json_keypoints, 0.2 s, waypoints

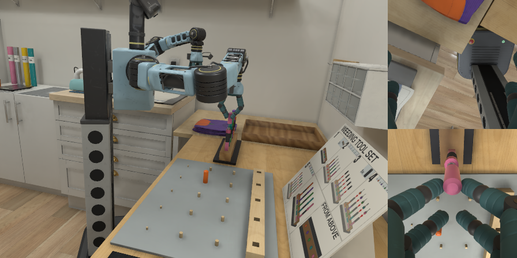R 414 -193 211, 0 0 -100, 90 -43 0, 13, tips 19 -14 131, 19 15 131, -19 11 130, -19 -12 130. L 363 268 299, 0 0 -100, 0 -100 0, 112, tips 19 66 131, 19 -66 131, -19 -66 131, -19 66 131. Base. Camera 39 -1192 466, 22 93 -29, 98 -21 6
{"right": {"points": [413.5, -193.3, 331.2, 398.8, -186.2, 211.1, 428.4, -200.3, 211.2], "thumb": [18.8, -14.3, 131.0], "index": [18.6, 14.7, 131.1], "middle": [-18.6, 11.5, 130.0], "ring": [-18.6, -11.8, 130.4]}, "left": {"points": [363.6, 268.0, 418.9, 363.4, 202.1, 299.0, 363.3, 333.8, 298.9], "thumb": [18.6, 66.1, 131.0], "index": [18.6, -66.1, 131.0], "middle": [-18.6, -66.1, 131.0], "ring": [-18.6, 66.1, 131.0]}, "base": [0.0, 0.0, 0.000]}

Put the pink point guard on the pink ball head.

{"right": {"points": [413.1, -193.7, 315.7, 404.2, -189.3, 195.7, 422.3, -197.9, 195.7], "thumb": [18.8, -10.7, 130.0], "index": [18.6, 9.0, 129.4], "middle": [-18.6, 8.7, 129.5], "ring": [-18.6, -9.8, 129.6]}, "left": {"points": [363.7, 267.8, 419.0, 363.3, 202.0, 299.0, 363.3, 333.7, 299.0]}, "base": [0.0, 0.1, 0.000]}
